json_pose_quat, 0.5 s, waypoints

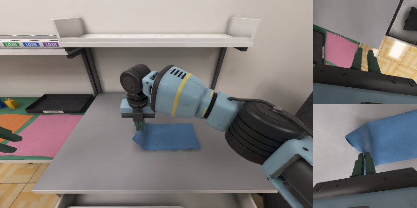R 593 63 178, 5 3 -100, 3 -100 -3, 6. L 428 334 297, 34 -8 -94, -94 -7 -33, 15. Base. Head 0 36. Camera 243 0 543, 81 0 -59, 0 -100 0
{"right": {"position": [0.593, 0.063, 0.178], "rotation": [0.017, -0.999, -0.014, -0.024], "gripper": 0.006}, "left": {"position": [0.428, 0.334, 0.297], "rotation": [0.088, -0.715, 0.677, -0.152], "gripper": 0.015}, "base": [0.000, 0.000, 0.000], "head": [-0.001, 0.627]}

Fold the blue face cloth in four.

{"right": {"position": [0.594, 0.039, 0.202], "rotation": [0.047, -0.999, -0.013, -0.016], "gripper": 0.007}, "head": [-0.002, 0.630]}
